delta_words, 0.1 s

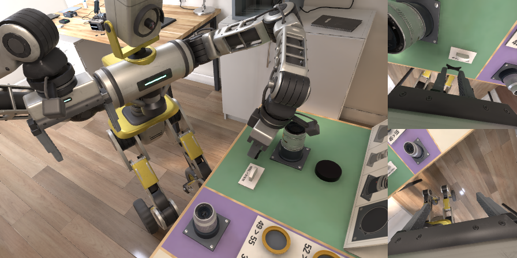R -250 321 357, 0 100 0, -81 0 -58, 110. L 102 489 450, -25 95 17, -56 0 -83, 27. Base. Camera 1376, -8 66 74, 99 12 0

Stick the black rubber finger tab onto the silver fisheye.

R right 0 L right 8 up 5 away 28 tipnear 10 tipright 15 close 1 B500500500
